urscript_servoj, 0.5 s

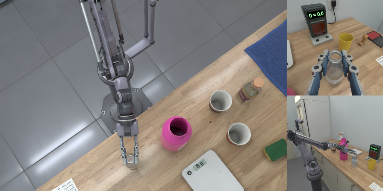R joints 20 -24 118 -24 27 -153, 398 -190 1091, 78 -48 -41, -52 -85 0, 28. Camera 525 -207 2341, -23 16 -96, 59 80 -1
servoj([0.3465, -0.4141, 2.0651, -0.4216, 0.4690, -2.6750])
rq_move(188)

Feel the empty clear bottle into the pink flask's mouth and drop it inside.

servoj([0.3465, -0.4353, 2.0196, -0.4152, 0.4666, -2.6727])
rq_move(198)
